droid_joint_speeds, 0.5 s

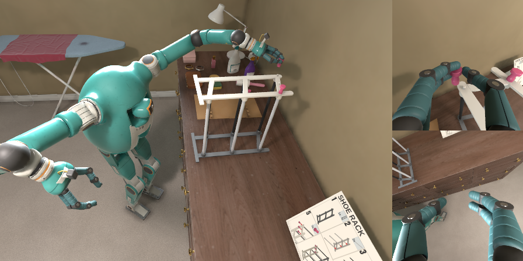R joints -29 99 77 86 117 -97 79, 363 -512 447, 49 31 -81, 35 -93 -13, 42, tips 0 -30 146, 12 29 146, -12 29 146. L joints 99 87 -62 85 -119 49 -50, 676 449 517, 95 14 -30, 13 -99 -5, 9, tips 0 16 145, 12 -3 145, -12 -17 148. Torso joints 473. Base. Camera 777 -698 1105, -29 63 -72, 89 46 4

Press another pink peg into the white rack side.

[0.01, -0.01, 0.02, 0.00, 0.00, -0.02, 0.01, 0.67, 0.000, 0.000, 0.000, 0.000, 0.000, 0.000, 0.000, 0.000, 0.000, 0.05, -0.16, -0.09, -0.12, 0.49, -0.28, -0.47, 1.00, 0.000, 0.000, 0.000, 0.000, 0.000, 0.000, 0.000, 0.000, 0.000, -0.003, 0.000, 0.000, 0.000]
